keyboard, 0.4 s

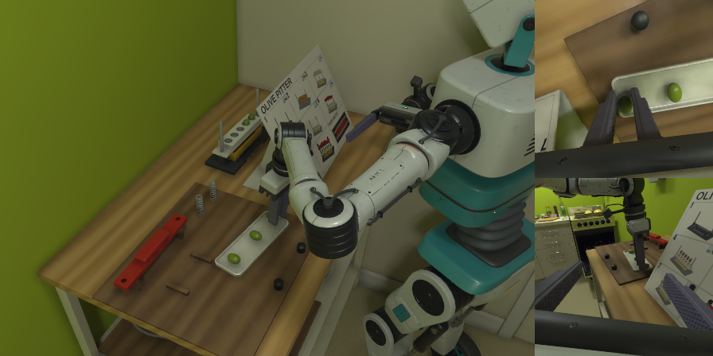R 284 729 1014, -71 16 -68, -65 21 73, 128. L 43 850 865, -8 99 7, -62 0 -78, 23. Base. Camera 885, 1 64 77, 100 -2 0

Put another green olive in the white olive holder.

L> r2 x3
